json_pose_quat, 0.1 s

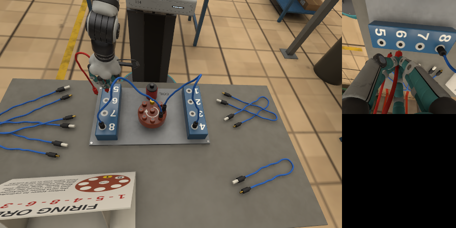R 581 -128 977, -7 -16 -98, 71 -71 6, 3, tips 0 -10 146, 7 -3 150, 3 7 150, -8 9 146, -13 -5 147. Base. Camera 1055 63 1537, -54 9 -84, -2 99 12
{"arm": {"position": [0.581, -0.128, 0.977], "rotation": [0.058, 0.921, 0.380, -0.064], "gripper": 0.003, "thumb": [0.000, -0.010, 0.146], "index": [0.007, -0.003, 0.150], "middle": [0.003, 0.007, 0.150], "ring": [-0.008, 0.009, 0.146], "little": [-0.013, -0.005, 0.147]}, "base": [0.000, 0.000, 0.000]}

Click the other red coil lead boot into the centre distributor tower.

{"arm": {"position": [0.592, -0.091, 0.984], "rotation": [0.051, 0.938, 0.337, -0.064], "gripper": 0.000, "thumb": [0.000, -0.001, 0.141], "index": [-0.012, 0.004, 0.138], "middle": [-0.008, -0.010, 0.139], "ring": [0.001, -0.001, 0.138], "little": [0.002, 0.000, 0.139]}}
